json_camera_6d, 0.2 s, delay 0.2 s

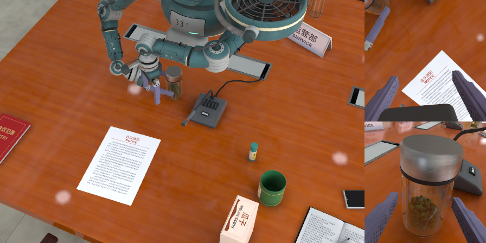R -42 -145 1966, 94 28 21, -10 78 -62, 80. L -109 -102 1724, 1 61 79, 49 68 -54, 80. Camera 1510, -1 -62 -79
{"right": {"position": [-0.042, -0.145, 1.966], "rotation": [0.337, -0.559, -0.758, -0.100, 0.779, -0.619], "gripper": 0.080}, "left": {"position": [-0.109, -0.102, 1.724], "rotation": [0.871, -0.396, 0.291, 0.491, 0.684, -0.540], "gripper": 0.080}}

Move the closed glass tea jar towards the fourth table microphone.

{"right": {"position": [-0.099, -0.162, 1.956], "rotation": [0.337, -0.558, -0.758, -0.101, 0.779, -0.619], "gripper": 0.080}, "left": {"position": [-0.109, -0.102, 1.724], "rotation": [0.871, -0.396, 0.291, 0.491, 0.684, -0.540], "gripper": 0.080}}
